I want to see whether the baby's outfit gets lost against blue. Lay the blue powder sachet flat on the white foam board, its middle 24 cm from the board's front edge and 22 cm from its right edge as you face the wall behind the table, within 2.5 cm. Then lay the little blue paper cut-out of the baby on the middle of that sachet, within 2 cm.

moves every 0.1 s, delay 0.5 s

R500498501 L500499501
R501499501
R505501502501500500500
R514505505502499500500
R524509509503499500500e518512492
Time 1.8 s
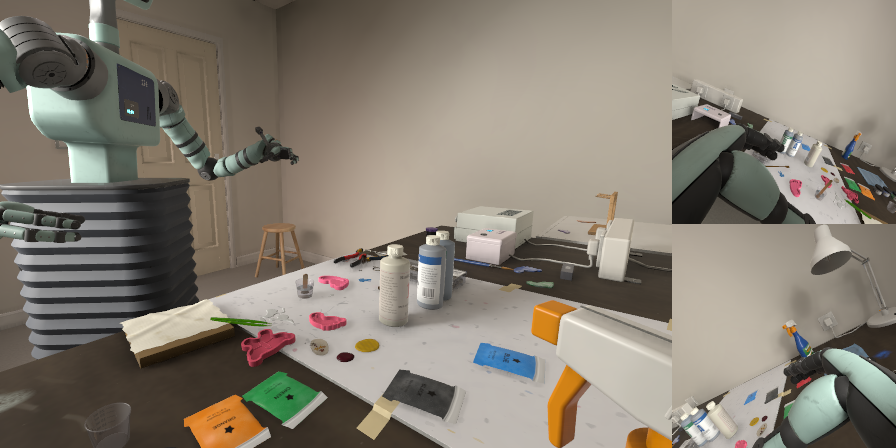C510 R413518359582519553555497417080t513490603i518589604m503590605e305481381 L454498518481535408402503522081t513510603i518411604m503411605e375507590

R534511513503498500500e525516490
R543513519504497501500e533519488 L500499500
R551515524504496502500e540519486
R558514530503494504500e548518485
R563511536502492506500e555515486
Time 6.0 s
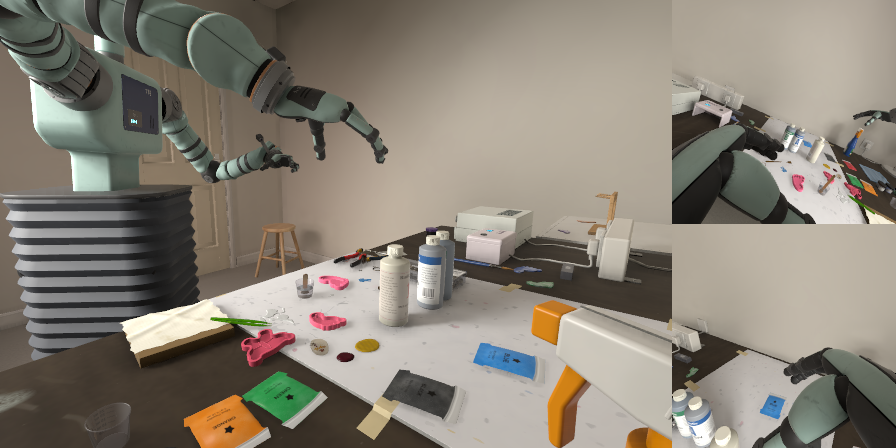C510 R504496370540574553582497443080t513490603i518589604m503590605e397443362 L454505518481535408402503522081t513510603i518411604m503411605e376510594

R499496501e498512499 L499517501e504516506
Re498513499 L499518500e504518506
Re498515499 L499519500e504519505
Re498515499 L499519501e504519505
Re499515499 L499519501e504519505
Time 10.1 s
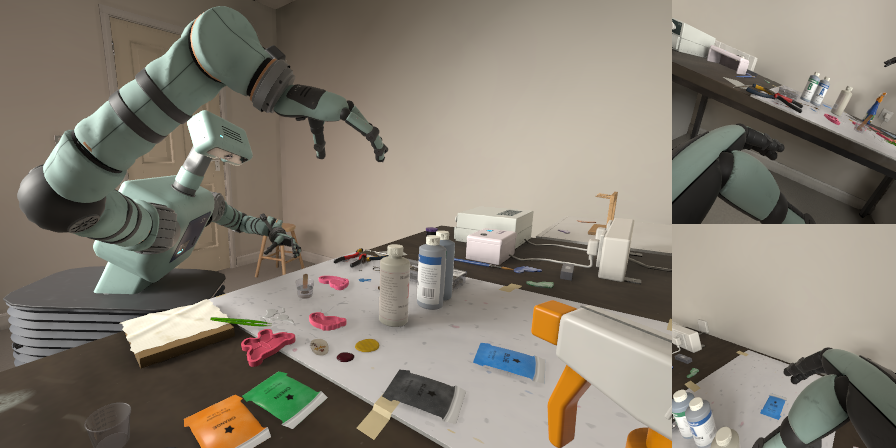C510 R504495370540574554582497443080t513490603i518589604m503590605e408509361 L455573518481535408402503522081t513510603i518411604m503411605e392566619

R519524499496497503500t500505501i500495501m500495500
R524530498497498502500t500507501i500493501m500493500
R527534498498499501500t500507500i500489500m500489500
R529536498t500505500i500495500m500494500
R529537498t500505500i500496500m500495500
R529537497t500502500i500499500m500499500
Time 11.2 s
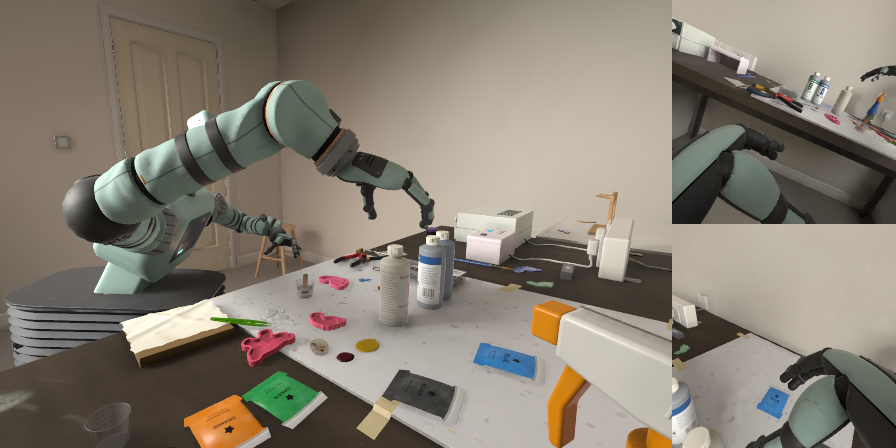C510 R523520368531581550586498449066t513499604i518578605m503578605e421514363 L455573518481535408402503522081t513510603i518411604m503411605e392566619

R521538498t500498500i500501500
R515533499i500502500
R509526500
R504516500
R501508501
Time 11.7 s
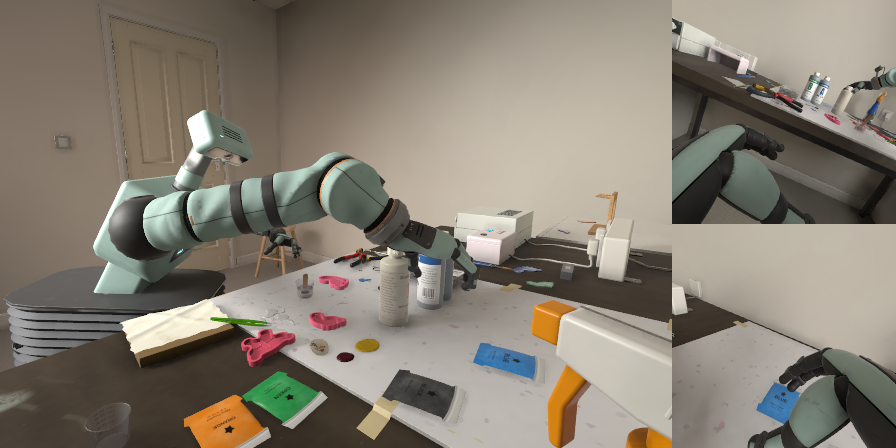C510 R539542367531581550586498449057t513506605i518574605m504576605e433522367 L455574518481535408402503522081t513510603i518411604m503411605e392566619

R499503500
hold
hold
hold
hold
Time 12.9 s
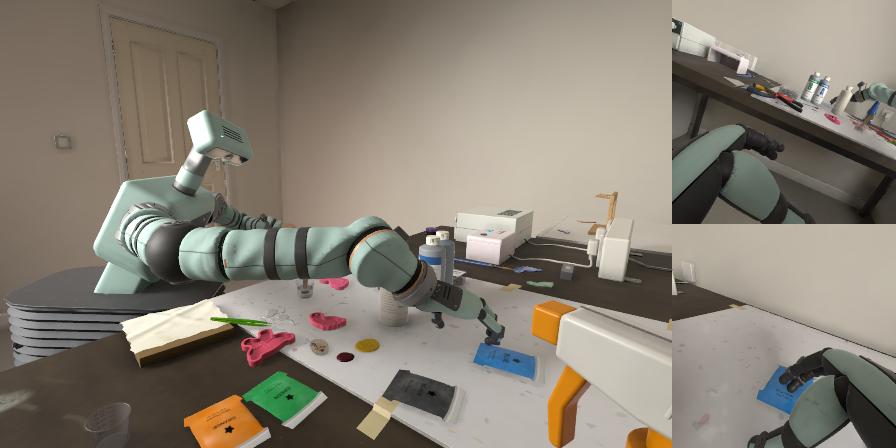C510 R547560366532581549586498448058t513504605i518575605m504575605e440531371 L455574518481535408402503522081t513510603i518411604m503411605e392566619

R499504502
R499508502
R498511502
R498510502
R499507501
R499504501
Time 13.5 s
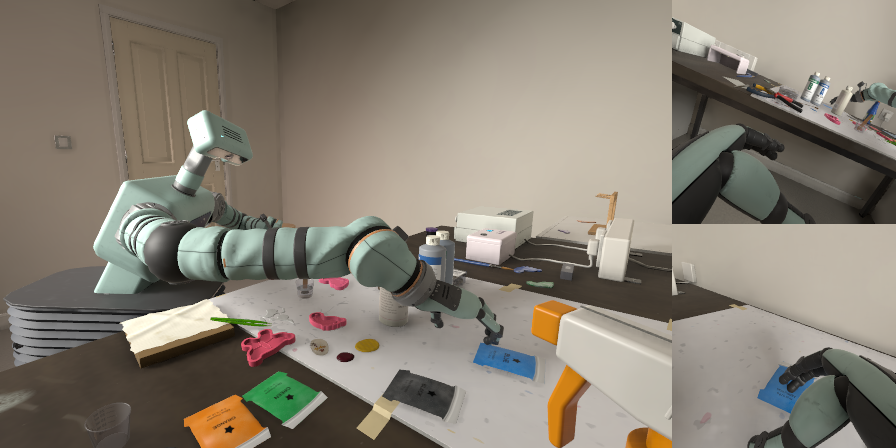C510 R547560366532581549586498448058t513504605i518575605m504575605e440530370 L455574518481535408402503522081t513510603i518411604m503411605e392566619

R499504501
hold
hold
Rm498500501
hold
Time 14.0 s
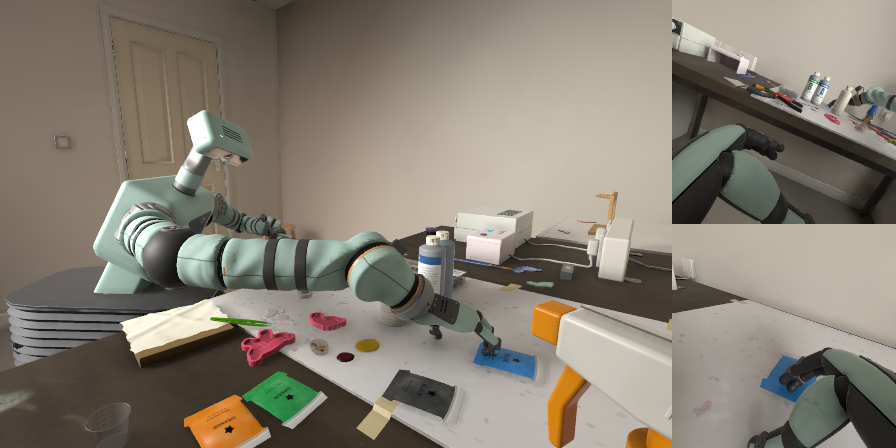C510 R547565367532581549586497448058t513504605i518575605m504575605e440532370 L454573518481535408402503522081t513510603i518411604m503411605e392566619

Rm497500501
hold
Rm497500502
hold
R499503501
hold
Rm497500501
R498503501
R496503501
R490503501
R483502501
R477501501m497495500
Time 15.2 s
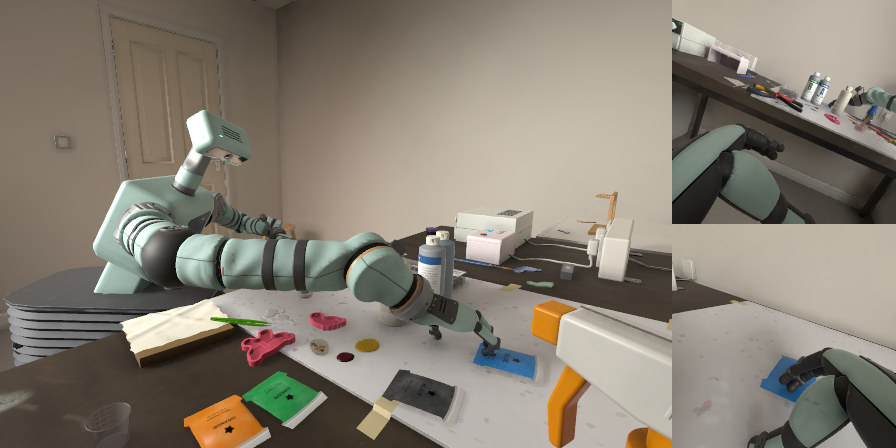C510 R547565367533581549585496448058t513504605i518575605m504575605e440533370 L454574518481535408402503522081t513510603i518411604m503411605e392567619

R473501502
R471501502m498493500
R471502502m498493500
R474502502m498493500
R477502502m499493499
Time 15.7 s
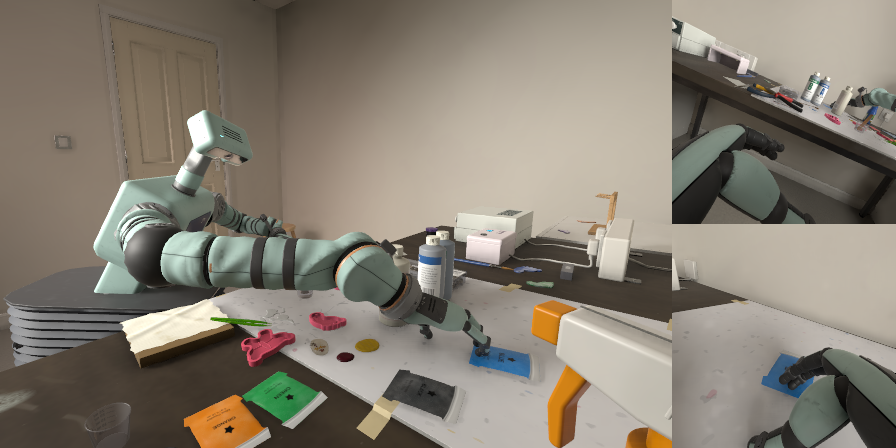C510 R542565367533581549586496448061t513504605i518575605m504580606e435531367 L455574518481535408402503522081t513510603i518411604m503411605e392567619

R483502501
R489502501
R494501501
hold
hold
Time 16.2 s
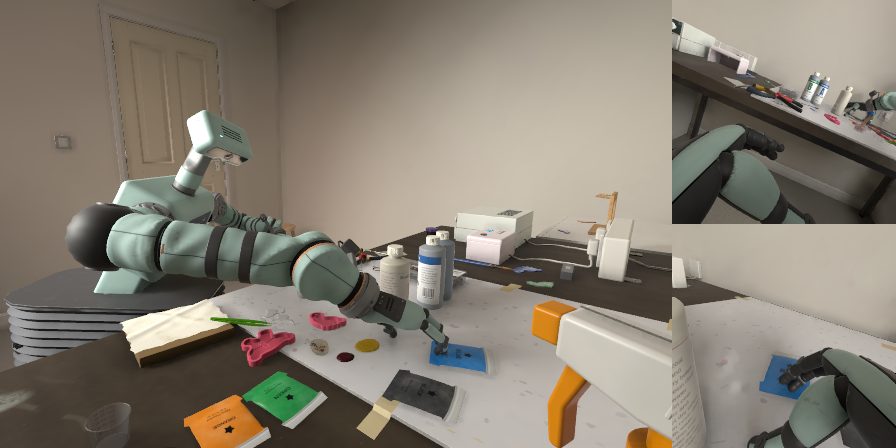C510 R528565368533581549585496448059t513504605i518575605m503576606e421523361 L454574518481535408402503522081t513510603i518411604m503411605e392566619

Rm499497501
Rm499498501
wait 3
Rm500499500
hold
hold
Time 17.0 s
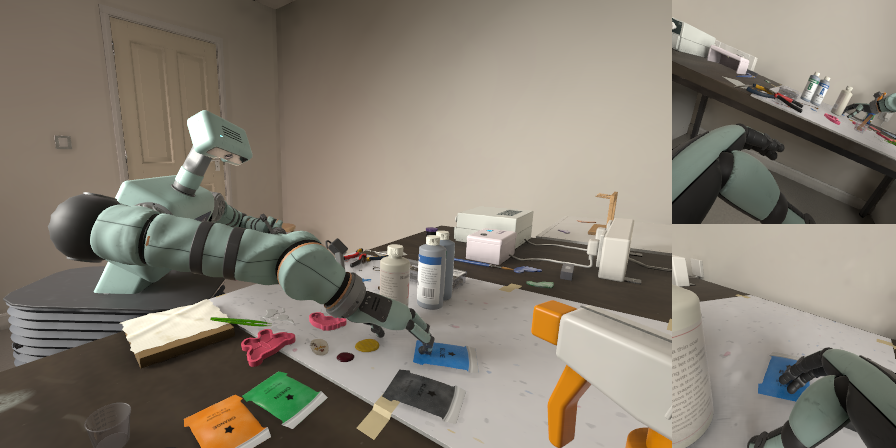C510 R525565368533581549586497448058t513504605i518575605m503574605e417519361 L455574518481535408402503522081t513510603i518411604m503411605e392566619

hold
Rm499500501
hold
hold
L499499500
Rm499500501
hold
Rm499501501
hold
hold
hold
Rm500502500
hold
hold
hold
hold
Rm499503501
hold
hold
hold
hold
hold
hold
hold
hold
Rm499504501
hold
Rm499504500
hold
hold
hold
Rm499503501
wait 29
Rm498503501
hold
hold
hold
Rm499503501
hold
hold
hold
hold
R499502500
hold
hold
Rm499502500
hold
hold
R500499500
R500495500
R502491499499499501500
R505488497496498502500m501500500
R510489496493496503500m501498500
R515493494490494504500
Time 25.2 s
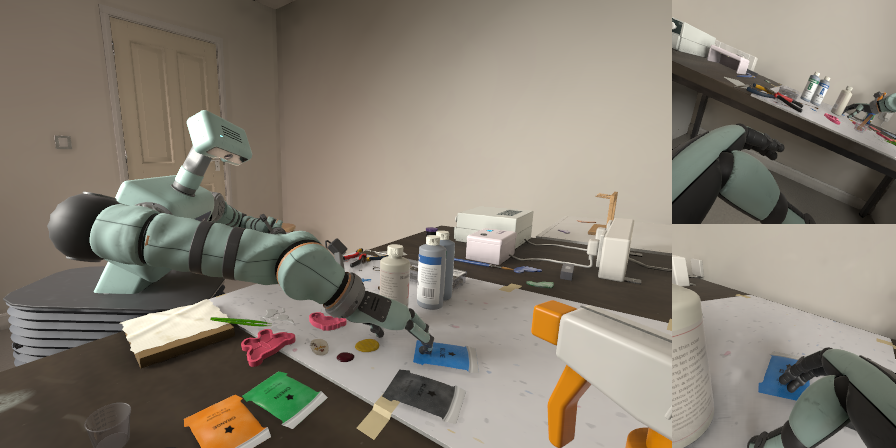C510 R524565368533581549586497448059t513504605i518575605m504575605e417519361 L454574518481535408402503522081t513510603i518411604m503411605e392567619

R518495493489493504500e529512508
R518496493488493504500e531511512
R517495494488493504500
R515496494489494504500
R512497496492496503500
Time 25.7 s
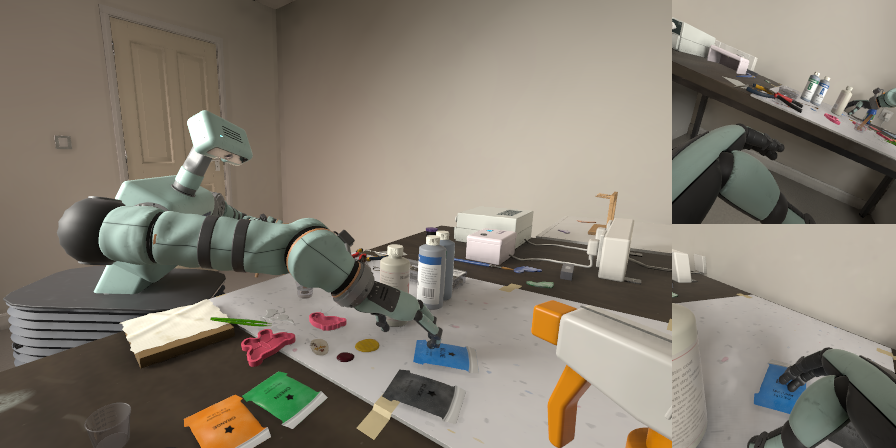C510 R527562367528585545587497452059t513504605i518575605m503576606e420521361 L454573518481535408402503522081t513510603i518411604m503411605e392566619

R507498497494497502500
R502498499
R500498500
hold
hold
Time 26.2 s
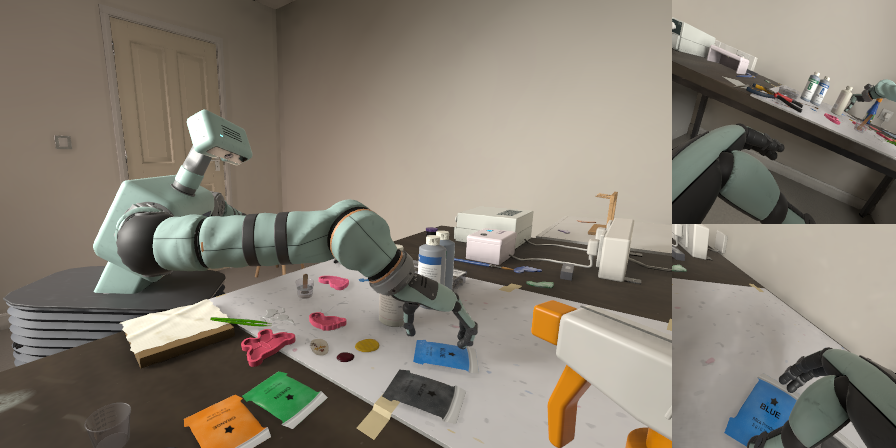C510 R537560362515594529594496465059t513504605i518575605m503575606e435527367 L454574518481535408402503522081t513510603i518411604m503411605e392566619

R499501501
R499504502501500499500
R499508503502500499500
R499510503502501499500
R500508502502501499500
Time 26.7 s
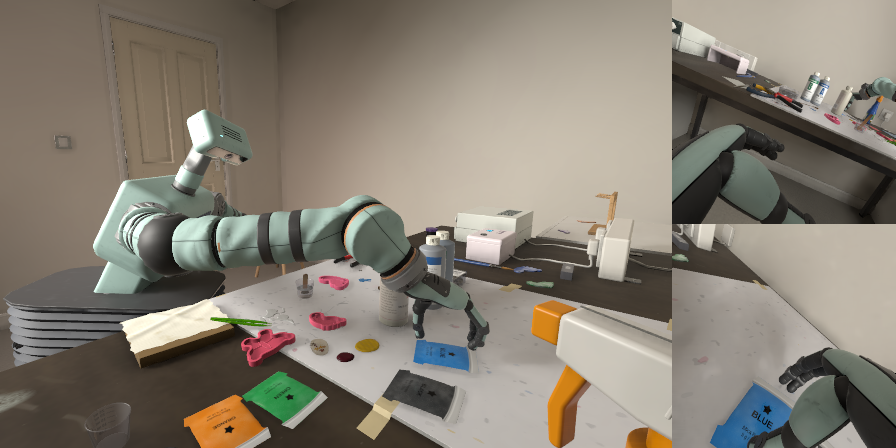C510 R539560361513596525595496468059t513504605i518575605m503575606e439527370 L454574518481535408402503522081t513510603i518411604m503411605e392566619

R499505501
R499503501
hold
R499502501
hold
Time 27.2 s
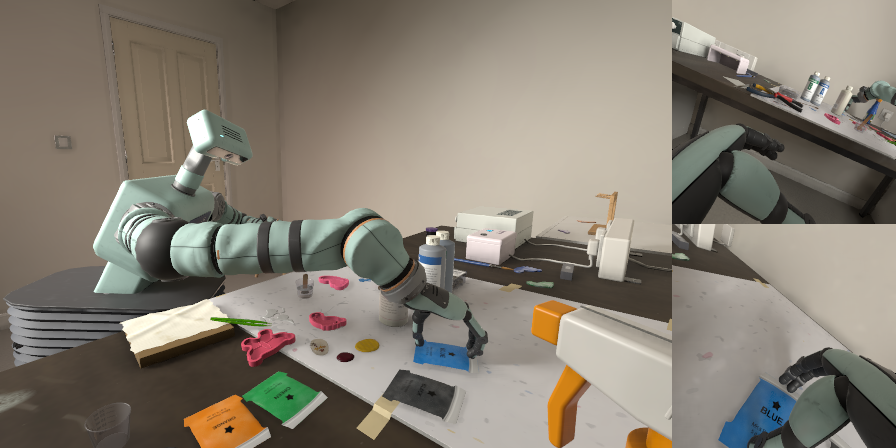C510 R539565362514595527594496467059t513504605i518575605m503575606e438529369 L455574518481535408402503522081t513510603i518411604m503411605e392566619

Rm500499500
hold
hold
Rt499500500
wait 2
R499501501
Rt500502500i500498500m500497500
Rt500508500i500492500m500491500
Rt500511500i500489500m500488500
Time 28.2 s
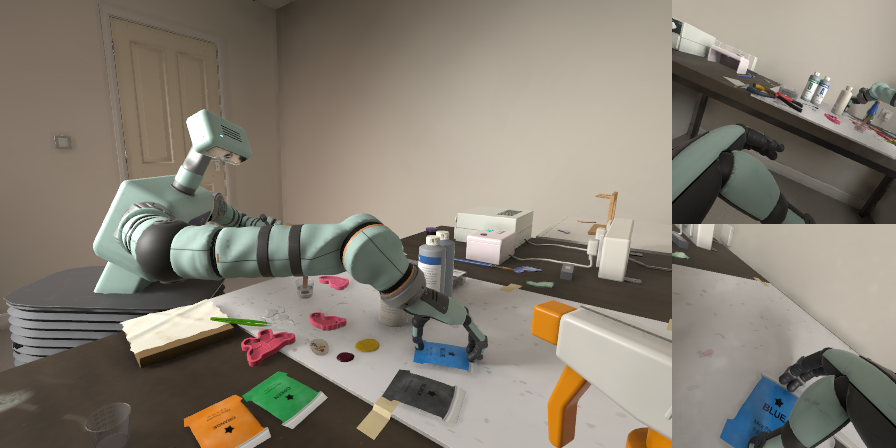C510 R539566362514595528594496467059t513504605i518575605m504576605e438530369 L454574518481535408402503522081t513510603i518411604m503411605e392566619

Rt500511500i500489500m500488500
Rt500511500i500488500m499488500
Rt500510500i500489500m499488500
Rt500510500i500494500m499488500
Rt500504500i500496500m500494500
Rt500504500m500494500
Rt500503499i500496499m500498499
Rt500508498i500493498m500496499
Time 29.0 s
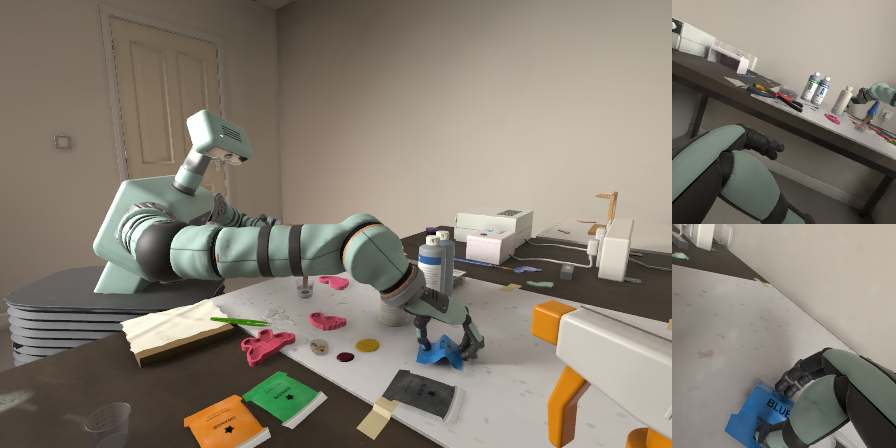C510 R540566363515595528594495467035t513515605i518561606m504565605e438530369 L454574518481535408402503522081t513510603i518411604m503411605e392566619

R498501501t501511497i500491498m500495499
L499498500
hold
Rt500503499
Rt500501499i500498499
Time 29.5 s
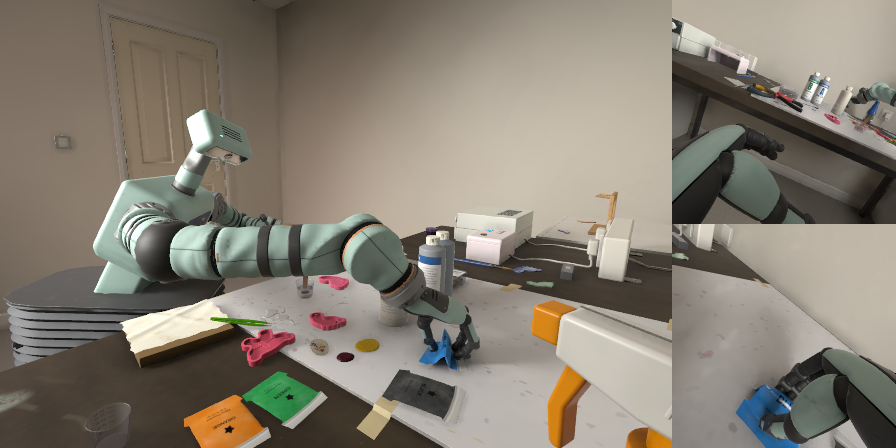C510 R540566362515595528594495467018t513524605i518553605m504556605e438530369 L454574518481535408402503522081t513510603i518411604m503411605e392566619

Rt499500500i500499500m500499500
R499498500t500499500
R499496500t500499501i500501501
R499490501t500498501m500500501
R498483501
R498477501
R499475501i500499500m500499500
R499480500
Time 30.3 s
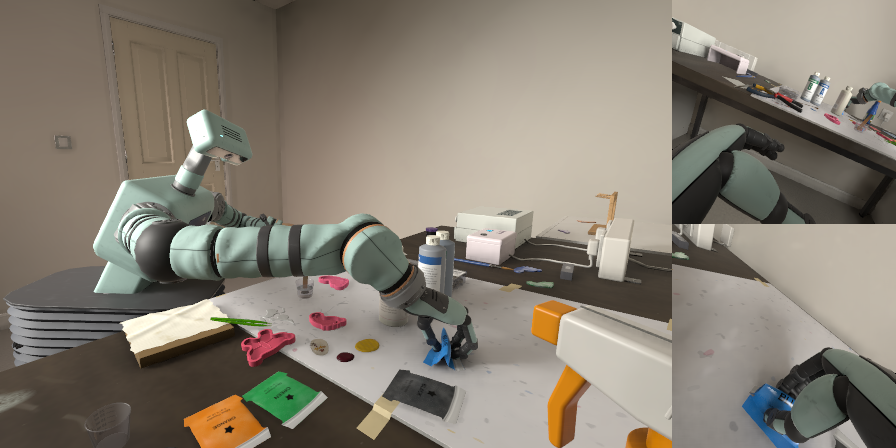C510 R540566362515595528594495467008t513529603i518547605m504553604e438530369 L454574518481535408402503522081t513510603i518411604m503411605e392566619

R499486500
R499492501t500501500
hold
hold
hold
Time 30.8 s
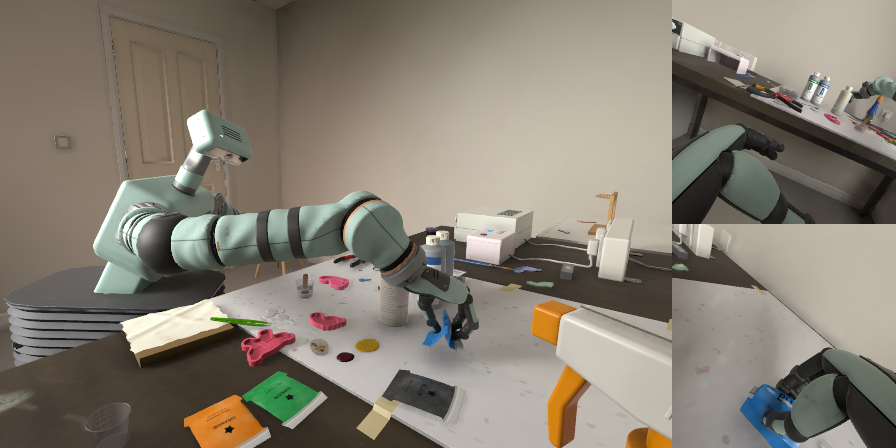C510 R539557363514595528594496467011t513527604i518548605m504553605e439527370 L454573518481535408402503522081t513510603i518411604m503411605e392566619

hold
R498499500m500499500
hold
R499499501
hold
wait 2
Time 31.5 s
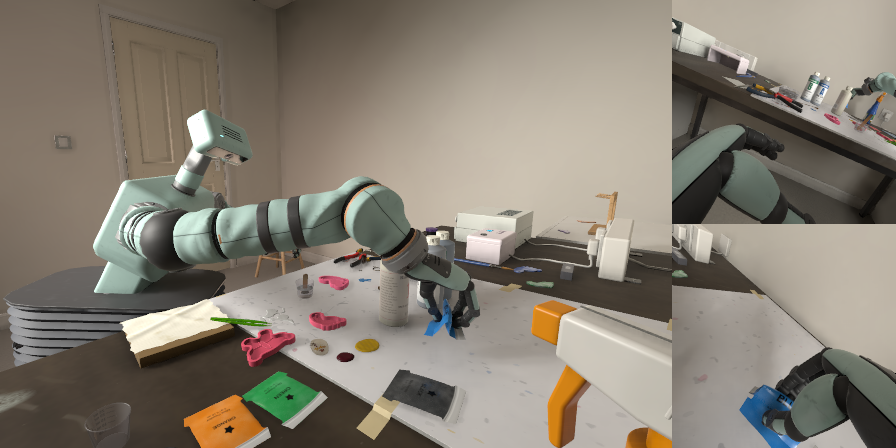C510 R540554363514595528594496467010t513527604i518548605m504552605e439526370 L455573518481535408402503522081t513510603i518411604m503411605e392566619

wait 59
R493497499500499500500
R486497497
R476496497499498500500
R467496498498497500500
R459495503499497500500
R454495509499496501500
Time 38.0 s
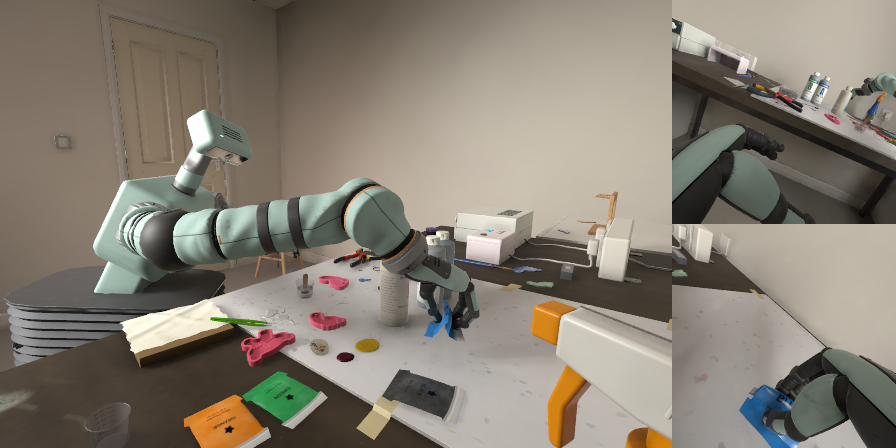C510 R539554363514595528594496467009t513527604i518548605m504551605e439526370 L455574518481535408402503522081t513510603i518411604m503411605e392566619

R455496517499496501500
R459497525499496501500
R465497533499496502500
R470498539499496502500e480488501
R477499544499496501500e489495501
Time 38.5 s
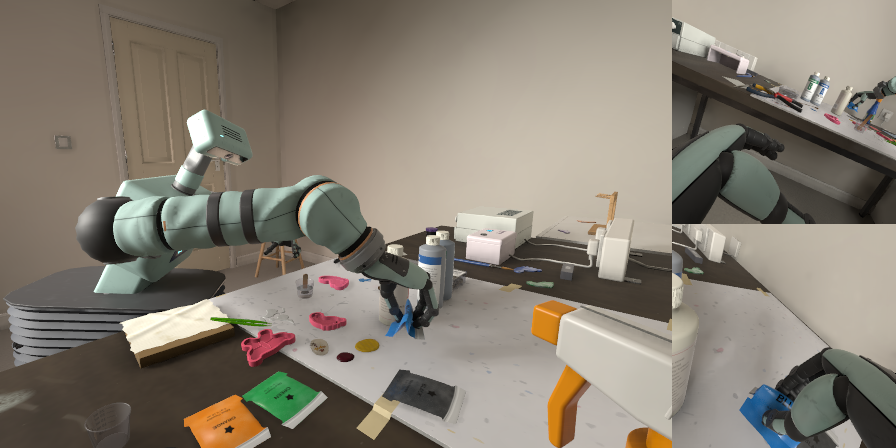C510 R523553362513596526596494471009t513527604i518548605m504551605e423521363 L454574518481535408402503522081t513510603i518411604m503411605e392566619

R485499547499496501500
R494500548499495501500
R502500548499495501500
R511502544499496501500
R518504539499497501500
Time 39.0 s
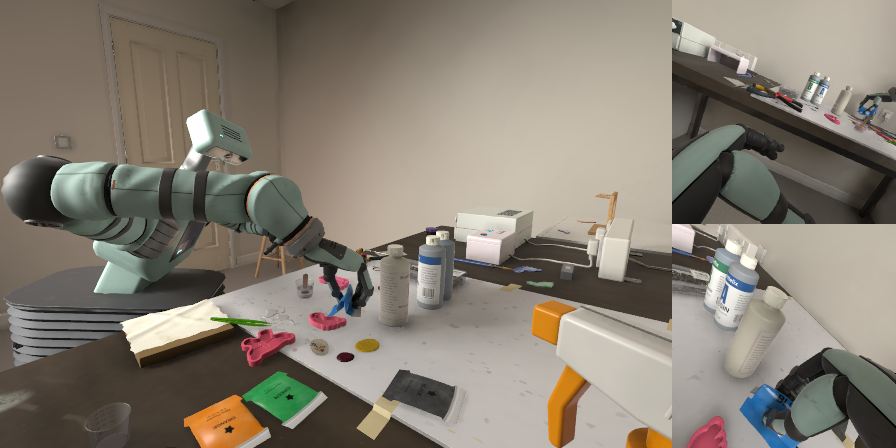C510 R503552379510597523597495478009t513527604i518548605m504551605e403507361 L454574518481535408402503522081t513510603i518411604m503411605e392566619

R519507531499497500500
R515510522
R509514513500499500500
R504516505500499500500
R500514501
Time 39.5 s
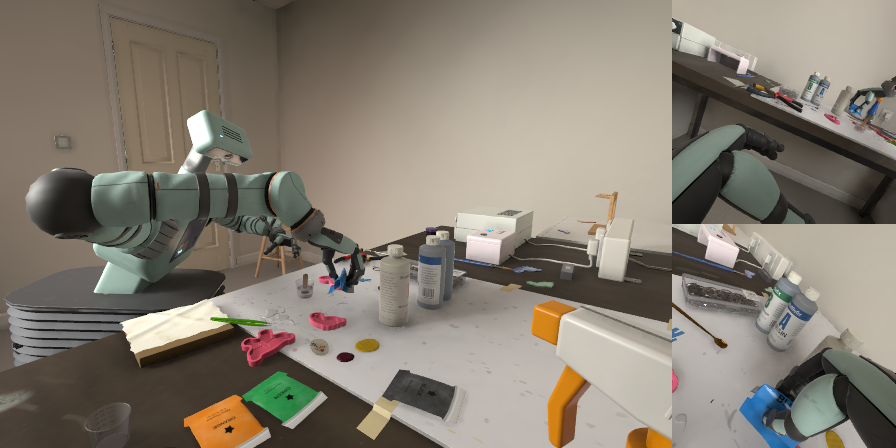C510 R504554404507598521599496486009t513527604i518548605m504551605e410511361 L454574518481535408402503522081t513510603i518411604m503411605e392566619

R499510500
R499506500
R499503500
Rt500496500i500505500m500505500
Rt500487501i500516501m500513501
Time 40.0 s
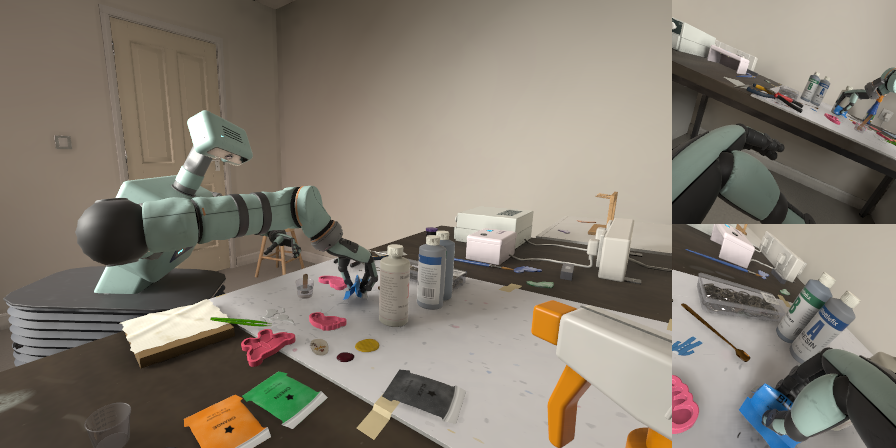C510 R511562412505598520599497488009t513527604i518548605m504551605e423521363 L454574518481535408402503522081t513510603i518411604m503411605e392566619

Rt500482500i500521500m500516500
Rt500484500i500518500m500514500
Ri500510499m500509499
hold
Rt500499500
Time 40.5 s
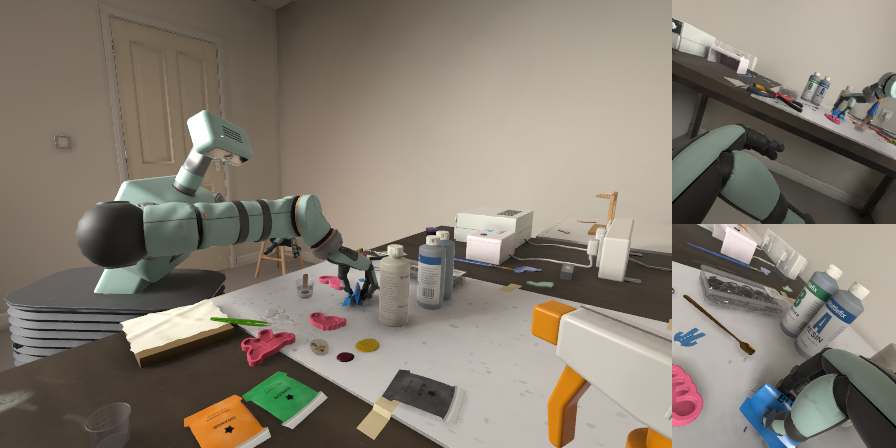C510 R511565412506598520599497489014t513525604i518550605m504554605e423522362 L454574518481535408402503522081t513510603i518411604m503411605e392566619

hold
hold
Rt500497500i500503500m500503500
R499496501499500500500t500492500i500508500m500508500
R499493501497500500500
R499489501495500501500
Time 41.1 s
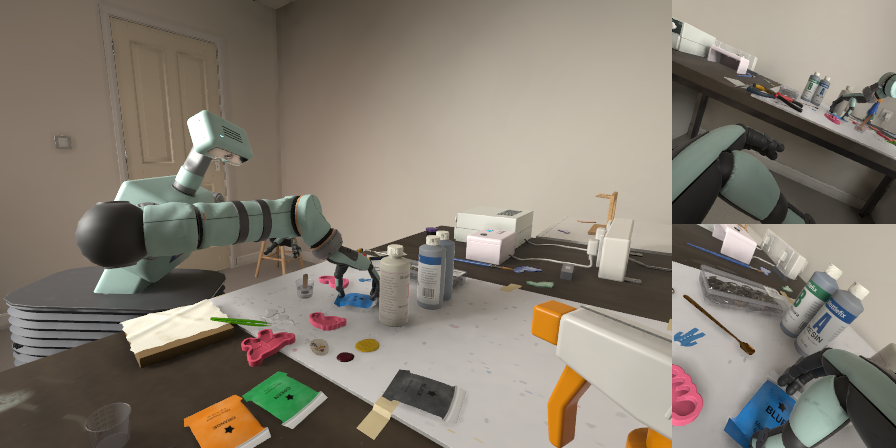C510 R511565412506598520599497488050t513508605i518571605m504571605e423522362 L455574518481535408402503522081t513510603i518411604m503411605e392566619

R499487501494501502500
R500488501494501501500
R500491501496500500500
R499495500
hold
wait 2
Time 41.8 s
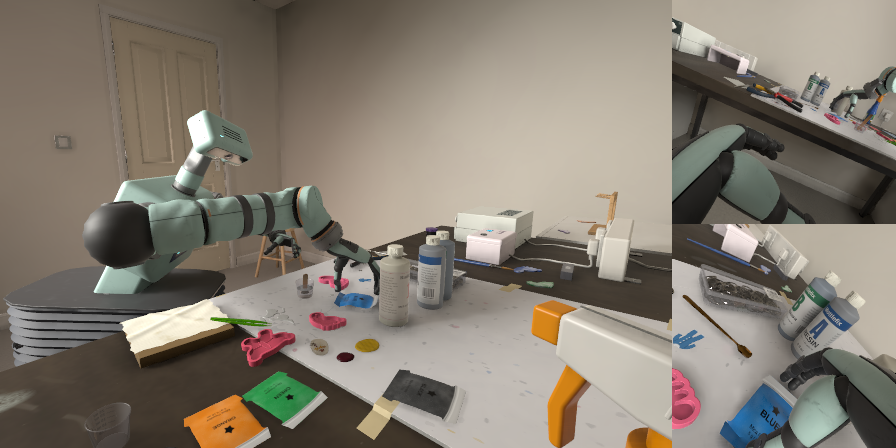C510 R511561412504599514599497488066t513500605i518579605m503579605e426522363 L454574518481535408402503522081t513510603i518411604m503411605e392566619

R499502499498502501500
R498505497497505501500
R498509497497506501500
R498511497497505501500
R498510498498503500500
R498508499
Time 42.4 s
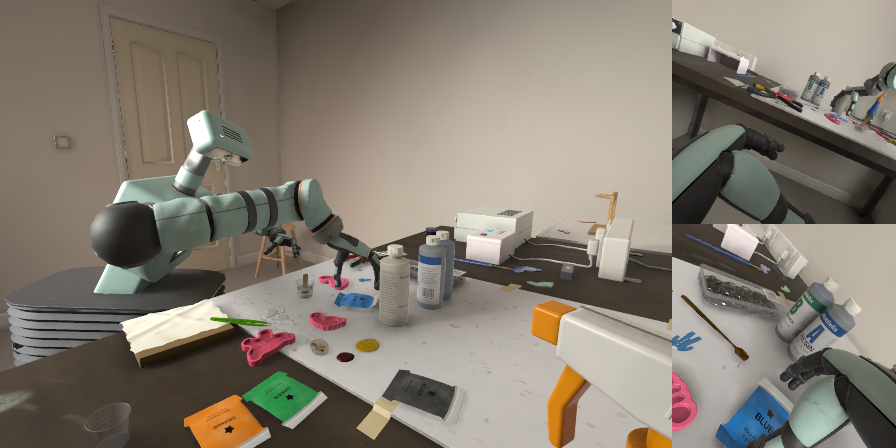C510 R511559412504599510599497488066t513500605i518579605m503579605e427522364 L454574518481535408402503522081t513510603i518411604m503411605e392566619

R499504500
R499502500
hold
R499500500t500499500
R499494500
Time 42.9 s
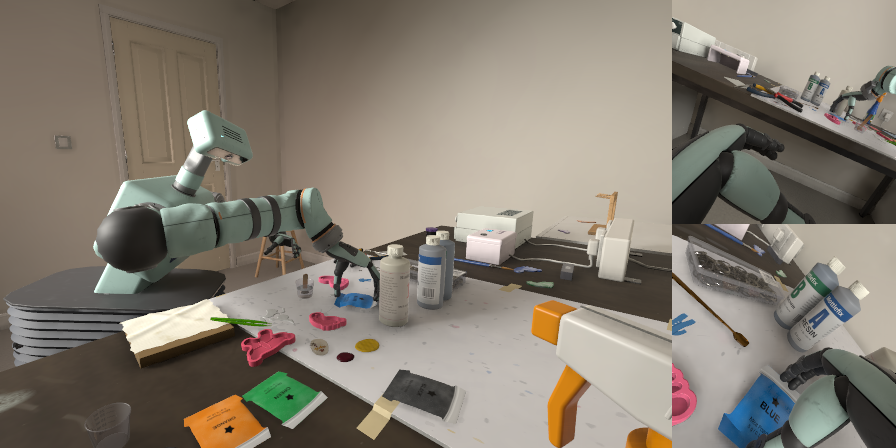C510 R510565411503600505598498480066t513500605i518579605m503579605e428524364 L455574518481535408402503522081t513510603i518411604m503411605e392566619

R499485500t500498499e502495501
R499475500t500499500
R499470500
R499475500
R499483500
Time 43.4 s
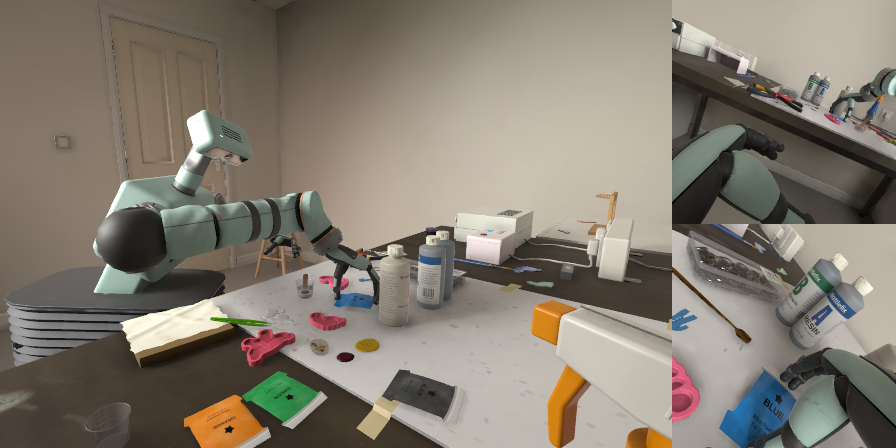C510 R510566411503600505598498480065t513501605i518579605m503579605e428525364 L454574518481535408402503522081t513510603i518411604m503411605e392566619

R499490500
hold
hold
hold
Ri499501500m500499500
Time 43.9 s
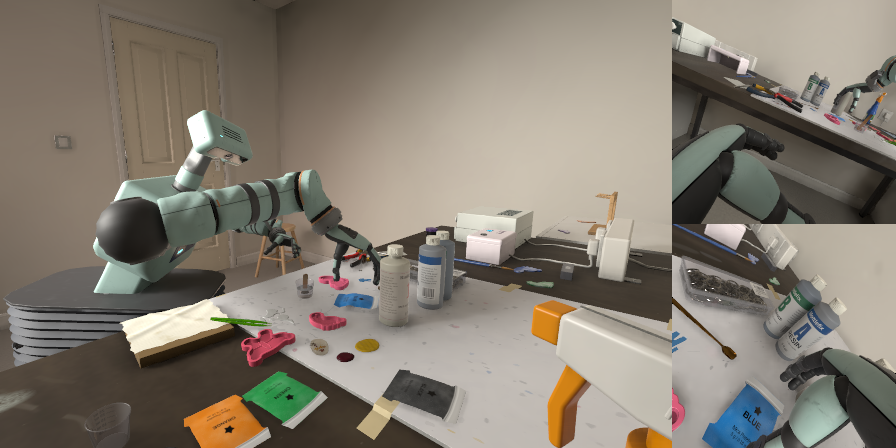C510 R510555411503600505598498480067t512499605i518579605m503579605e428521365 L454573518481535408402503522081t513510603i518411604m503411605e392566619

Rt500498500i498503500m500490499
Rt500494500i497507500m500468485
Rt500492499i496508499m501462469
Rt501493498i497506498m502473464
Rm501488475
Rt500498499m501496490
Rm500498494
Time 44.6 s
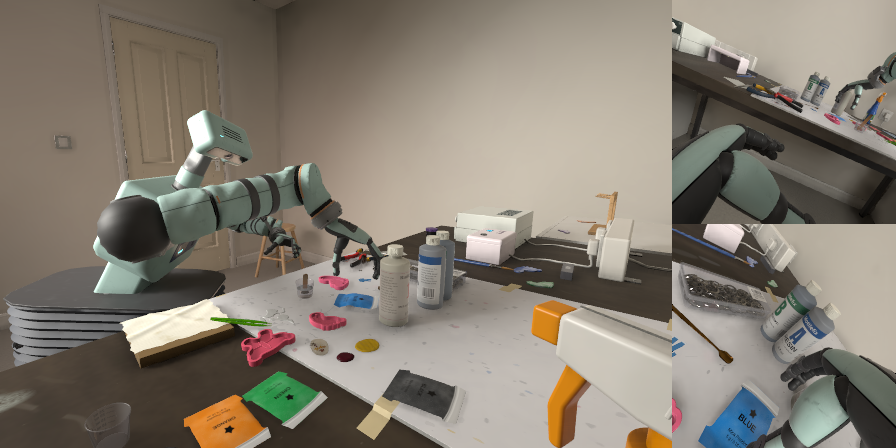C510 R510553411503600505598498480067t512499605i517580605m504576605e429521365 L454574518481535408402503522081t513510603i518411604m503411605e392566619

hold
Rm500500497
hold
hold
hold
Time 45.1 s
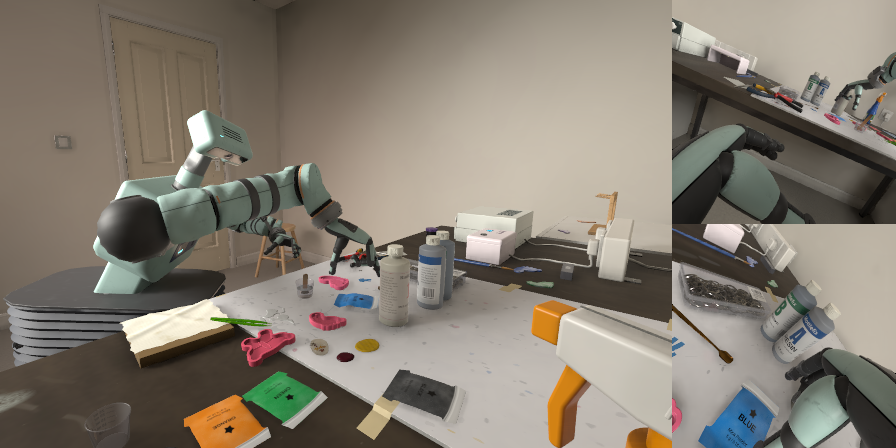C510 R510553411503600505598498480059t513490603i513586605m505537567e429521365 L454574518481535408402503522081t513510603i518411604m503411605e392566619

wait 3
R500498501499498500500t500503501i499499500
R500498504499496501500t500512501i499493500
R501498507499492502500t500517501i499489500
R501498510498488503500t500514501i500491500
R501498512497485503500t500513500i500491499
R502499513497483503500t500513500i500489500
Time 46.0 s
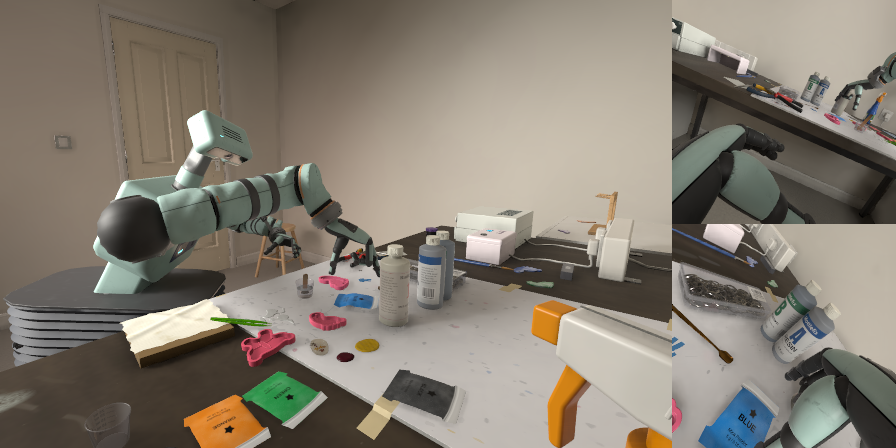C510 R510553411503600505598498480058t512490603i513586605m505536563e429521365 L454574518481535408402503522081t513510603i518411604m503411605e392566619

R502500515497483504500t500511500i500489500
R502500515497483504500t500509500i500488500
R502500514497482503500t500508500i500488500
R501500514497482503500t500507500i500494500
R501501515497482504500t500503500i500495500
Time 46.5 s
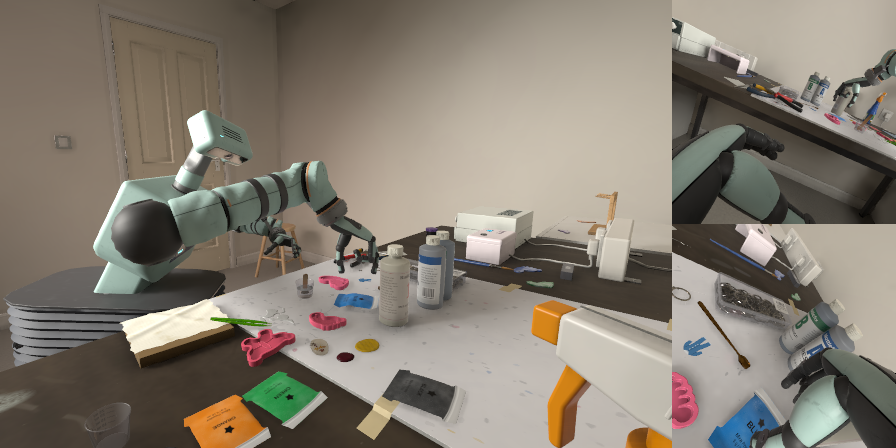C510 R511553416498600500600502501031t512510605i512571605m505536563e432522366 L455574518481535408402503522081t513510603i518411604m503411605e392566619

R502502515496483504500
R502503514496483503500t500504498i501492498m500500499
R501503513497482503500t500501500i500498500m500500499
R501502513497482504500t500501500i500501500m500501500
R501503514497483504500m500500501
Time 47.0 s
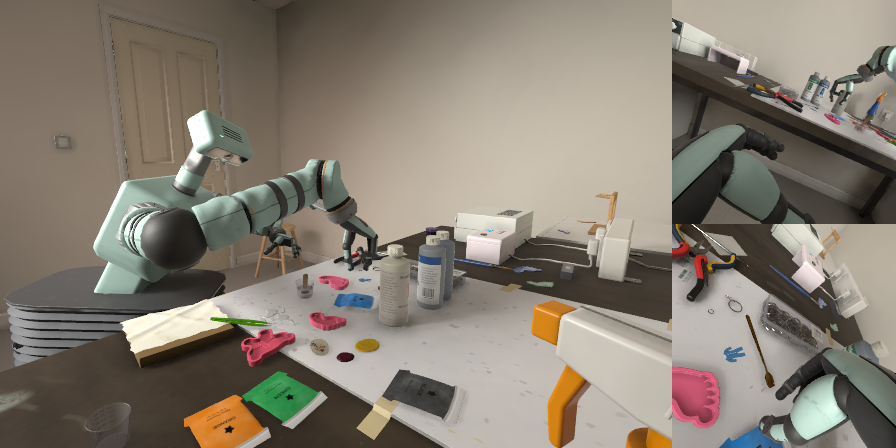C510 R512554423492599492593511534011t513523605i512556606m505536563e439526371 L454574518481535408402503522081t513510603i518411604m503411605e392566619

R501505514497483504500
R501505513497483503500
R501504511497484503500
R500503510497486503500
R500502507498491502500
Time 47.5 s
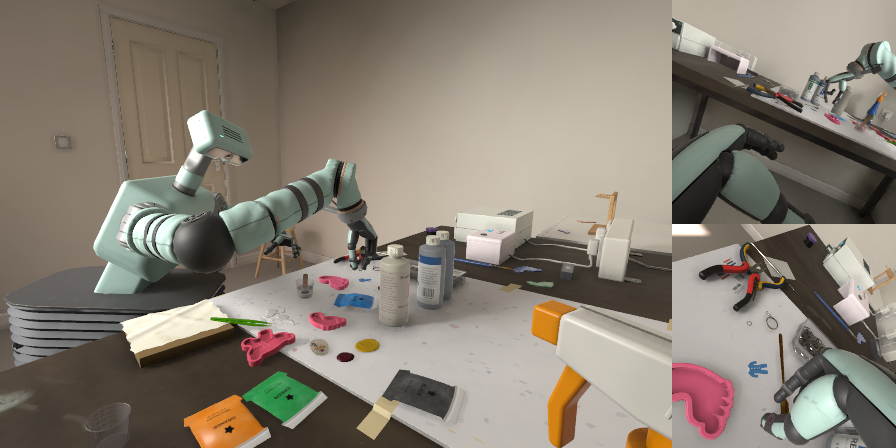C510 R513556431489598482575520563007t513525604i513552605m505537562e448529377 L454574518481535408402503522081t513510603i518411604m503411605e392566619

R500500504499495501500
R499499502500497500500
hold
hold
hold
